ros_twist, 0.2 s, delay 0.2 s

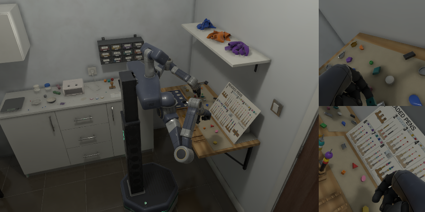R 320 -230 1067, 0 0 -100, 87 49 0, 13, tips 17 27 106, 18 66 108, 6 43 74, -10 40 66, -21 39 59. L 526 229 954, 22 -11 -97, -48 -88 -1, 2, tips 18 -34 106, 18 -58 108, 7 -44 66, -10 -41 59, -21 -40 54. Base. Camera -297 -1358 2062, 23 79 -57, 96 -28 0

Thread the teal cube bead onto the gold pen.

right_twist: {linear: {x: 0.000, y: 0.000, z: 0.000}, angular: {x: 0.00, y: 0.00, z: 0.00}}
right_gripper: {position: 0.013}
right_thumb: {thumb_x: 0.000, thumb_y: 0.000, thumb_z: 0.000}
right_index: {index_x: 0.000, index_y: 0.000, index_z: 0.000}
right_middle: {middle_x: 0.000, middle_y: 0.000, middle_z: 0.000}
right_ring: {ring_x: 0.000, ring_y: 0.000, ring_z: 0.000}
right_little: {little_x: 0.000, little_y: 0.000, little_z: 0.000}
left_twist: {linear: {x: -0.121, y: -0.137, z: 0.056}, angular: {x: 0.01, y: -0.03, z: -0.68}}
left_gripper: {position: 0.000}
left_thumb: {thumb_x: 0.000, thumb_y: 0.000, thumb_z: 0.000}
left_index: {index_x: 0.000, index_y: 0.000, index_z: 0.000}
left_middle: {middle_x: 0.000, middle_y: 0.000, middle_z: 0.000}
left_ring: {ring_x: 0.000, ring_y: 0.000, ring_z: 0.000}
left_little: {little_x: 0.000, little_y: 0.000, little_z: 0.000}
cmd_vel: {linear: {x: 0.000, y: 0.000}, angular: {z: 0.00}}
